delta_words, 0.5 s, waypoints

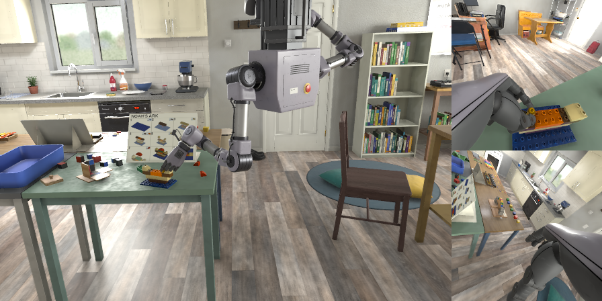R 359 103 1952, 0 100 0, -63 0 78, 96, tips 15 -12 123, 26 105 124, 5 106 125, -16 106 122, -40 102 103. L -322 584 1512, -56 77 29, 25 -18 95, 4, tips 15 -31 125, 21 -56 126, 5 -45 63, -12 -43 56, -28 -40 50. Base. Camera 668, -1 31 95, 100 3 0

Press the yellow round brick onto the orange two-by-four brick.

R right 0 L right 1 down 6 tipaway 0 close 4t503486496i499514494m500501501r500500500l500500500 B500500500
